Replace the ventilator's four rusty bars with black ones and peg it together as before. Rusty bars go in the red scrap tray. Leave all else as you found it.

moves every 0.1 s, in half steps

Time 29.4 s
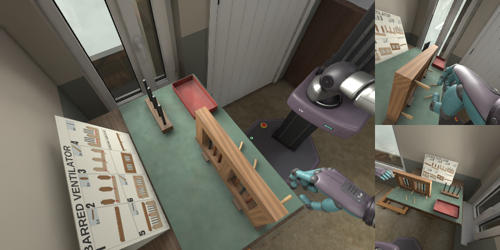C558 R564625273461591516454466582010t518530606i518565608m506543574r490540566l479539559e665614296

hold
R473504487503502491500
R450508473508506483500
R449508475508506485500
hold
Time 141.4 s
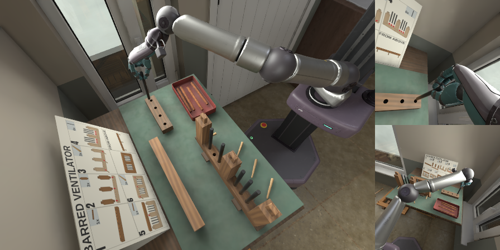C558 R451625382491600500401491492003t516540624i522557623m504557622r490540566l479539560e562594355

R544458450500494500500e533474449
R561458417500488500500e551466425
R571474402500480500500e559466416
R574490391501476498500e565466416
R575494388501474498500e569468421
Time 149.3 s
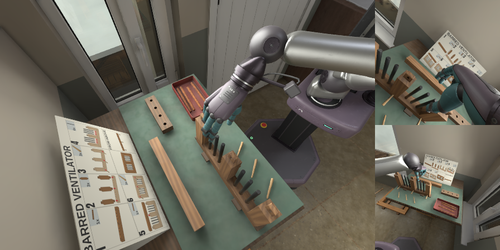C558 R519613314492600496423492437075t515502626i522594627m505590628r488550607l479539587e628568319

Rm498523497r498560529l490563530
Rr501541505l493552507
Rr501516498l499526495
Rm500502500r500507499l501510495
R496498499t500508501i499494501m500495500r500496499l501496502
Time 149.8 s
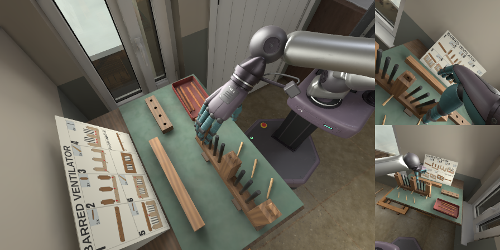C558 R519613314492600496423492437096t515488623i522605624m504607625r487606622l472601604e628568319

R465496479499498498500t500517501i499484501m500487500r500488500l501492503
R424494456503496495500i500485501l501494503e418530491
R394494437505496494500t500513500i500488500m500488500r500488500l501492503e383546491
R380498431504494493500i500495500m500488500r500488500l500491502e365558496
R382514433504494493500t500507500i500495500m500489500r500490500e364564505
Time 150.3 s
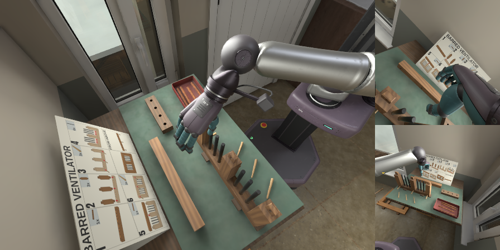C558 R501612303496600499425496434064t515508624i521587625m504587625r488586622l473586610e611574317

R388536437502494493500i500495500m500495500r500495500e369570514
R405572447501496496500i500499500m500500501r500498500e394572508
R425600459t501513499i500494500m500498500e425570499
R450620471t500504500i500498500m500498500e454564486
R465632479t500498501i500499500e473558479
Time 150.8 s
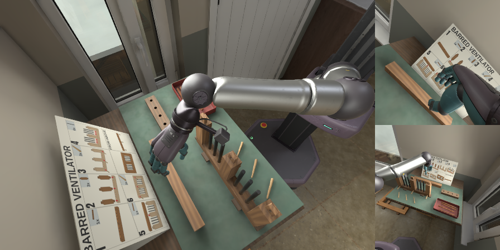C558 R484630293499600500426500432049t515518624i521581625m504582625r488583622l472585609e591589318

R475638485t500493501e481558477
R478634488e482556480
R486598494e485544486
R491552498
R498518501
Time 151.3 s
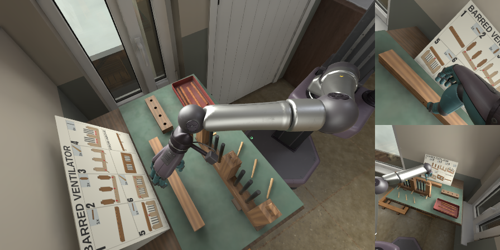C558 R480651291499600500426499433055t515512625i521582625m504582625r488583622l472585609e587598314

hold
hold
hold
hold
R501520504
R499544504
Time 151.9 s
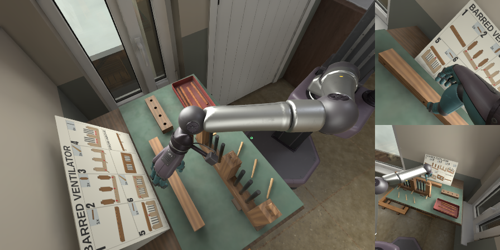C558 R480653291499600500426499433056t515512625i521582625m504582625r488583622l472585609e587599314

R499564504
R499566504500498500500
R501546504
hold
R502506501500500500500
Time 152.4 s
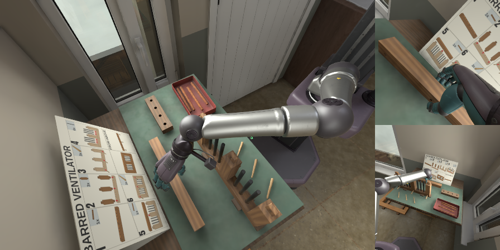C558 R480663291499600500427499432056t515512625i521582625m504582625r488583622l472585609e586602313

R501500502
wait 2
Rt500505500i500495500m500495500r500495500l500496500
hold
Ri500495500m500495500r500495500l500496500
Rt500504500i500495500m500495500r500495500l500496500
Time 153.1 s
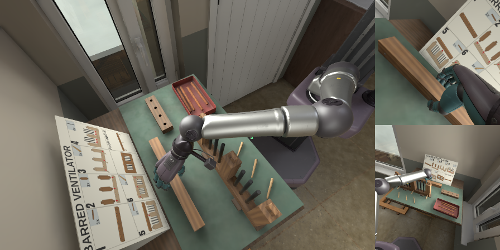C558 R480663292499600500427499432047t515516625i521577625m504577625r488578622l472581609e586602313

Rt500504500i500495500m500495500r500495500l500496500
Rt500504500i500495500m500495500r500495500l500496500
Rt500505500i500495500m500495500r500495500l500496500
Rt500500499i500499500m500495500r500495500l500496500
Rm500495500r500495500l500496500
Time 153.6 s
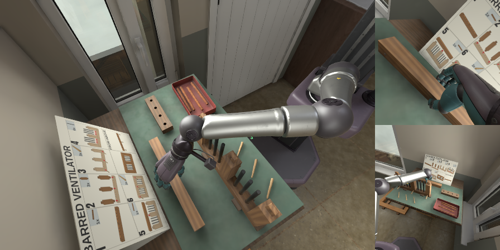C558 R480663292499600500427499432037t515519625i521572626m504570625r488570622l472574609e586602313

Rm500495500r500495500l500495500
Rt500508499i500495499m500499499r500496500l500494500
Rt501521496i500488498m500496498
Rt502533490i500482495m500492496
Rm500491497
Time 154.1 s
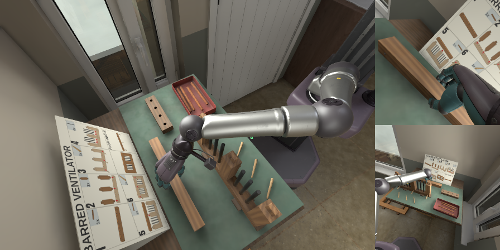C558 R480663292499600500426499432033t516522624i521571625m504568625r488566622l472567609e586602313

Rt501525493i499485496m500492497r500496499
Rt501528491i499483495r500495498
Rt502531490i499481495m501491497r500494498
Rt501525493i500485496m501493498r500496499
Rt501523494i500486497r501497499
hold
Rt502523494
Rr500497499
hold
hold
Rt501524494
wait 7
R502498499
hold
hold
R502484499
R502470501e502496499
R502456501
